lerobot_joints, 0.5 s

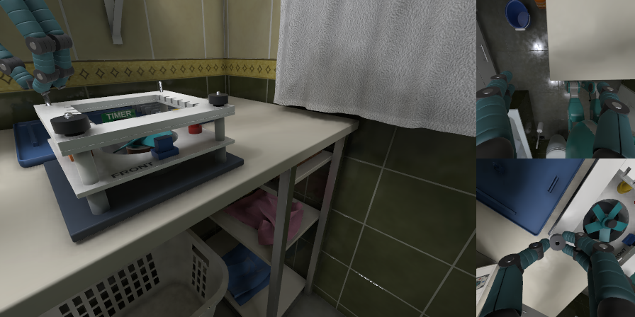R joints 125 46 -80 94 91 -92 -145, 544 -50 870, 14 -10 -99, -76 -65 -4, 17, tips 0 -16 145, 12 18 147, -12 17 147. L joints 76 82 -18 131 -76 111 -21, 382 269 904, 0 0 -100, 0 -100 0, 126, tips 0 75 145, 12 -74 147, -12 -74 147. Torso joints 344. Base. Head -40 26. Camera 160 -59 896, 69 -58 -44, -64 -77 0
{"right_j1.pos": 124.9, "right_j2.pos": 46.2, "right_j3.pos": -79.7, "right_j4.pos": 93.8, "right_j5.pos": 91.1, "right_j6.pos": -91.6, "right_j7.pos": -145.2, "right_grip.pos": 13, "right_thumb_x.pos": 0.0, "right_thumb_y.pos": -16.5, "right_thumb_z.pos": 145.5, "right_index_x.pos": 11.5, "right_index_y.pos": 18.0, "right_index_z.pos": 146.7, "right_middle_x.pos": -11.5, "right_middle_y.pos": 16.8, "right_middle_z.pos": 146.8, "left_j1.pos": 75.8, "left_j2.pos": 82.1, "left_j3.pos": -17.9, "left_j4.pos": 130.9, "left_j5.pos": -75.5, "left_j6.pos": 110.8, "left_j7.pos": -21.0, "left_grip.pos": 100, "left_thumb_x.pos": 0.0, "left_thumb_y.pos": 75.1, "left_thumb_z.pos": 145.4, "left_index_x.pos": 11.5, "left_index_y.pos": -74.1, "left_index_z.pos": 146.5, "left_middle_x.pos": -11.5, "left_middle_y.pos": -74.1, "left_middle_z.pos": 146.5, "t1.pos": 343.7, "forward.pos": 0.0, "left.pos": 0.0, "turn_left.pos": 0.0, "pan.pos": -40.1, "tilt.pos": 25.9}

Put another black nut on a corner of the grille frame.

{"right_j1.pos": 124.3, "right_j2.pos": 46.0, "right_j3.pos": -79.9, "right_j4.pos": 93.9, "right_j5.pos": 90.5, "right_j6.pos": -91.1, "right_j7.pos": -145.1, "right_grip.pos": 1, "right_thumb_x.pos": 0.0, "right_thumb_y.pos": -7.4, "right_thumb_z.pos": 142.4, "right_index_x.pos": 11.5, "right_index_y.pos": 9.7, "right_index_z.pos": 143.5, "right_middle_x.pos": -11.5, "right_middle_y.pos": 11.0, "right_middle_z.pos": 145.2, "left_j1.pos": 75.8, "left_j2.pos": 82.1, "left_j3.pos": -17.9, "left_j4.pos": 130.8, "left_j5.pos": -75.6, "left_j6.pos": 110.8, "left_j7.pos": -21.0, "left_grip.pos": 100, "left_thumb_x.pos": 0.0, "left_thumb_y.pos": 75.1, "left_thumb_z.pos": 145.4, "left_index_x.pos": 11.5, "left_index_y.pos": -74.1, "left_index_z.pos": 146.5, "left_middle_x.pos": -11.5, "left_middle_y.pos": -74.1, "left_middle_z.pos": 146.5, "t1.pos": 343.7, "forward.pos": 0.0, "left.pos": 0.0, "turn_left.pos": 0.0, "pan.pos": -40.1, "tilt.pos": 25.9}
